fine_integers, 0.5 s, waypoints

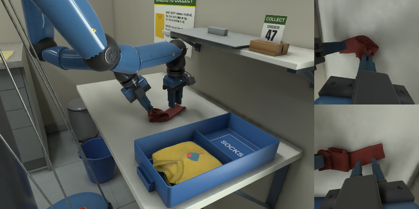R 531 63 868, 7 7 -100, 88 47 9, 30. L 412 48 871, 50 4 -87, -85 -15 -50, 4. Base. Camera 222 -693 1257, 26 86 -44, 96 -29 1
53105,6319,86838,15990,26794,1527,3047,41247,4798,87148,-20758,17663,-5163,380,0,0,0

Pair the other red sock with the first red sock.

53100,8021,86086,14625,27522,1016,2747,41270,4782,87171,-20741,17649,-5177,285,9,18,-1
